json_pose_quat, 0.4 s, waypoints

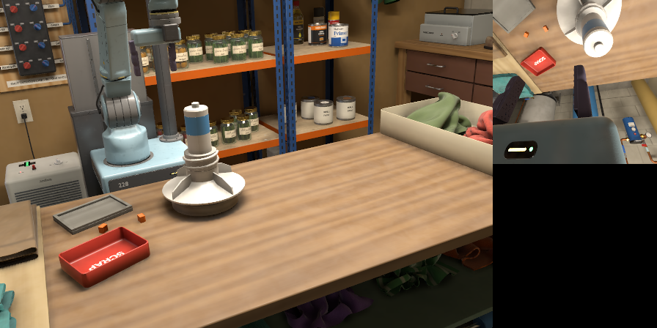R 527 60 350, 0 0 -100, 0 100 0, 72. Base. Camera 1591 -224 521, -86 37 -37, 42 91 -6
{"arm": {"position": [0.527, 0.060, 0.350], "rotation": [0.001, 0.000, 1.000, 0.001], "gripper": 0.072}, "base": [0.000, 0.000, 0.000]}

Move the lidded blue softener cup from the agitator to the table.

{"arm": {"position": [0.553, 0.134, 0.271], "rotation": [0.003, 0.000, 1.000, 0.002]}}
